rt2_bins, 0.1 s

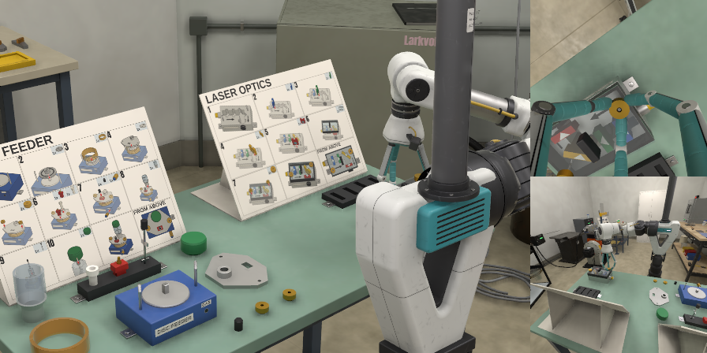R 424 -359 86, -1 0 -100, 86 50 -1, 19, tips 0 -16 198, 16 5 199, -10 10 199. Base. Camera -759 923 946, 72 -55 -42, -61 -79 1

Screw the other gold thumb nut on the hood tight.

0 128 128 128 128 128 122 211 128 128 128 128 128 128 128 128 128 128 128 128
